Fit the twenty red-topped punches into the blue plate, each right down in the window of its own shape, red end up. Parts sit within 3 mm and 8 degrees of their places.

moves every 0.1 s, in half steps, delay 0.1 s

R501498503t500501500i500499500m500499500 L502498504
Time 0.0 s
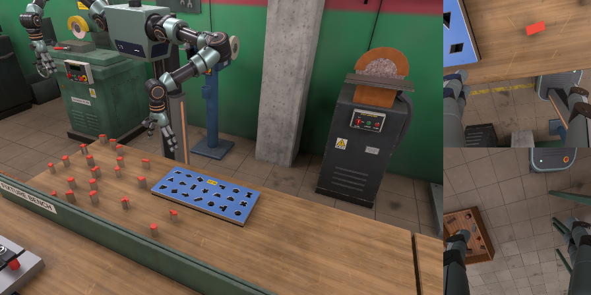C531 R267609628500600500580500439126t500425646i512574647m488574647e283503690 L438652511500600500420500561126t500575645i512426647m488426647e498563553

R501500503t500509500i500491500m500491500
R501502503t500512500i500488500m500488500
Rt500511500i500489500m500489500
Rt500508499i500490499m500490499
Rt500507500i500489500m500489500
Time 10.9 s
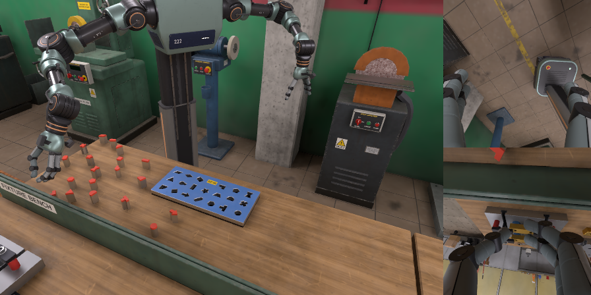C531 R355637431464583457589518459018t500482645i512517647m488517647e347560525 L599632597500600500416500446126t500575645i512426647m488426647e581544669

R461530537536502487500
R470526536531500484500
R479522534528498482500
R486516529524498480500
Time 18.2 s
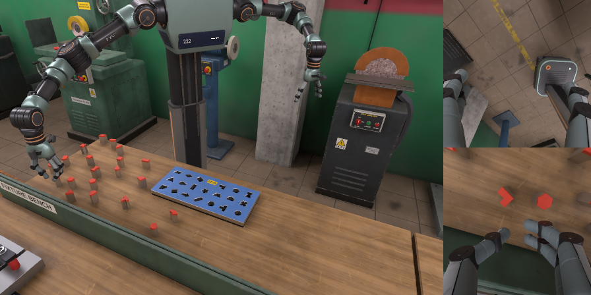C531 R344658459501600500600499494018t500482645i512517647m488517647e358569531 L610632590500600500413500451126t500575645i512426647m488426647e596544662

hold
hold
B501501499
B504508490
B510519475
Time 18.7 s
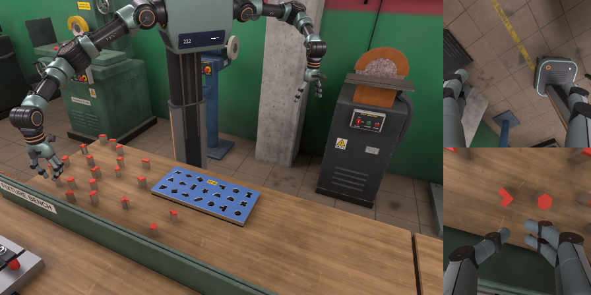C531 R343658460501600500600499493018t500482645i512517647m488517647e359568532 L611632589500600500412500452126t500575645i512426647m488426647e598544661

B514528465
B513525469
B507514483
hold
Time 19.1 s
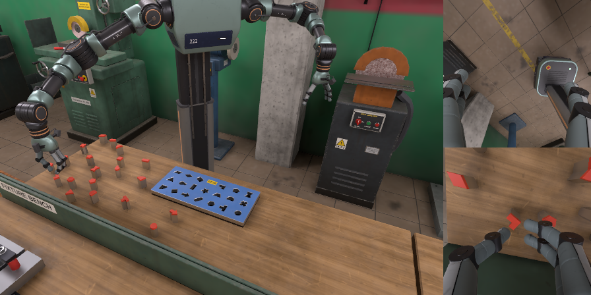C531 R344657471500600500599500485018t500482645i512517647m488517647e363568541 L621633577499600500409499459126t500575645i512426647m488426647e611544651

hold
hold
R492504502500500500500
hold
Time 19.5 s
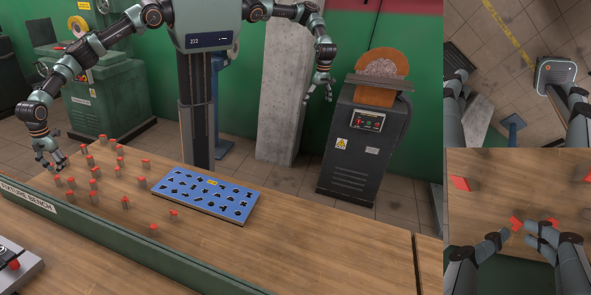C531 R341658471501600500599499484018t500482645i512517647m488517647e362568541 L617631577500600500409500459126t500575645i512426647m488426647e611544651

hold
hold
hold
hold
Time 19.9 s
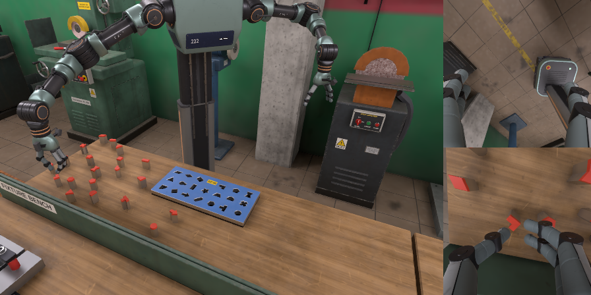C531 R343657470500600500599500485018t500482645i512517647m488517647e362568541 L619632577500600500409500459126t500575645i512426647m488426647e611544651

hold
R488500500
R487500499500498500500
R491508499
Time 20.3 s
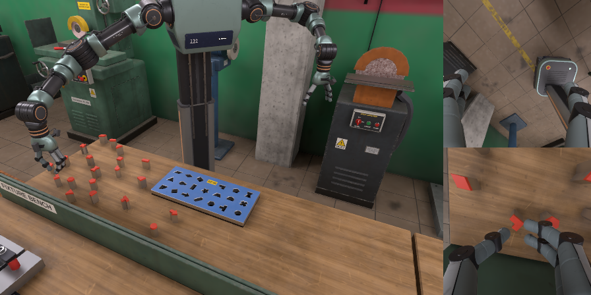C531 R341658470500600500599500485018t500482645i512517647m488517647e362568541 L618632577500600500409500459126t500575645i512426647m488426647e611544651

R497514501
R501512503
hold
hold
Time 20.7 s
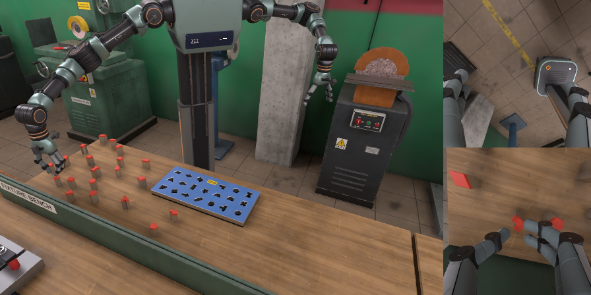C531 R340660470500600500599500486018t500482645i512517647m488517647e365571539 L619632577500600500409500459126t500575645i512426647m488426647e611544651

hold
hold
hold
R502498501
R502498501
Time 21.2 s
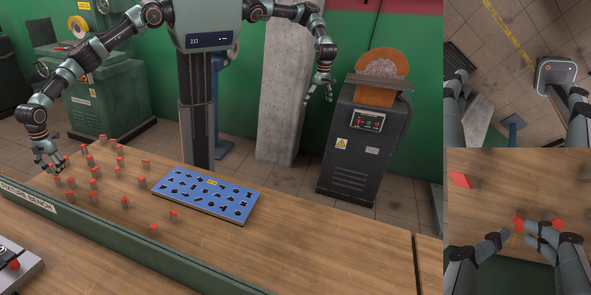C531 R340660470500600500599500486018t500482645i512517647m488517647e365572539 L619632577500600500409500459126t500575645i512426647m488426647e611544651

hold
hold
hold
R501506503
R501516503
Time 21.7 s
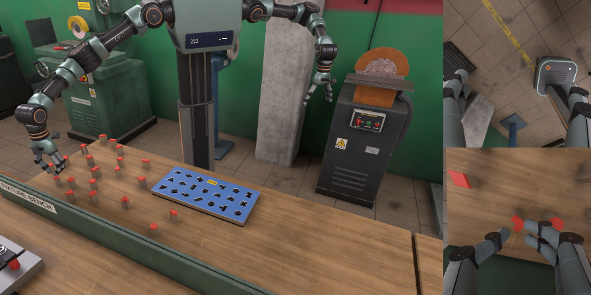C531 R340661470500600500599500486018t500482645i512517647m488517647e365572539 L619632577500600500409500459126t500575645i512426647m488426647e611544651

R501530503498500499500
R499540502t500504500i500496500m500496500
R501536503t500505500i500495500m500495500
R501524503499500502500t500505500i500495500m500495500
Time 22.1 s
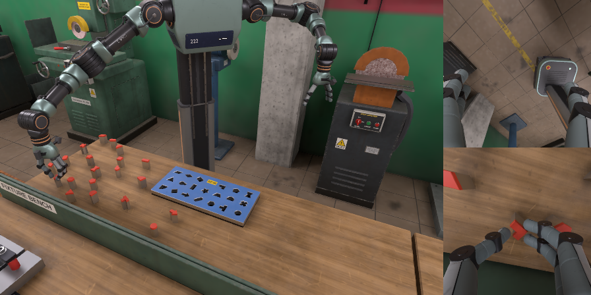C531 R341668470501600500599499486013t500485645i512515647m488515647e370577536 L619632577500600500409500459126t500575645i512426647m488426647e611544651

R499510502t500505500i500495500m500495500
Rt500505500i500499500m500495500
Rt500502499i500498499m500498499
Rt500506497i500495498m500496498
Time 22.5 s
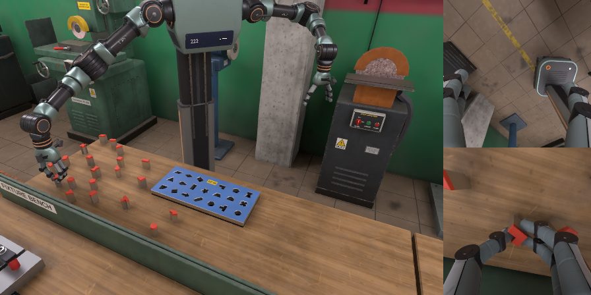C531 R340669470500600499599500486008t500487646i512513647m488512647e371578536 L619632577500600500409500459126t500575645i512426647m488426647e611544651

Rt500507496i500493497m500495497
Ri500494498
R501498503t500507497i500494498m500494498
hold
